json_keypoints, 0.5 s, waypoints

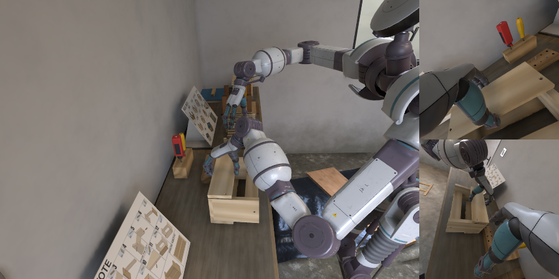R 591 -278 1110, -1 0 -100, 54 84 0, 119, tips 22 -13 152, 30 128 154, 6 131 155. L 648 -10 995, -1 0 -100, -100 5 1, 89, tips 21 -4 154, 29 -113 155, 6 -114 155. Base. Camera 536 945 1704, 14 -86 -49, -99 -11 -9
{"right": {"points": [591.6, -278.3, 1230.4, 553.2, -336.7, 1110.6, 627.9, -219.5, 1110.2], "thumb": [22.1, -13.2, 152.0], "index": [29.6, 128.4, 154.0], "middle": [5.6, 130.5, 154.6]}, "left": {"points": [649.4, -10.9, 1114.6, 594.0, -7.8, 995.1, 702.4, -12.9, 994.0], "thumb": [21.3, -4.3, 153.6], "index": [29.3, -112.9, 154.8], "middle": [6.1, -113.6, 154.6]}, "base": [0.0, 0.0, 0.000]}

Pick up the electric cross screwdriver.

{"right": {"points": [592.0, -278.7, 1229.7, 553.2, -336.6, 1109.8, 628.1, -219.6, 1109.5], "thumb": [21.8, -13.4, 151.9], "index": [29.4, 129.4, 154.1], "middle": [5.5, 130.1, 154.9]}, "left": {"points": [652.6, -11.1, 1099.3, 601.2, -7.9, 981.1, 695.4, -12.1, 977.7], "thumb": [23.3, -47.4, 148.6], "index": [28.5, -84.1, 153.8], "middle": [6.3, -98.9, 153.8]}}
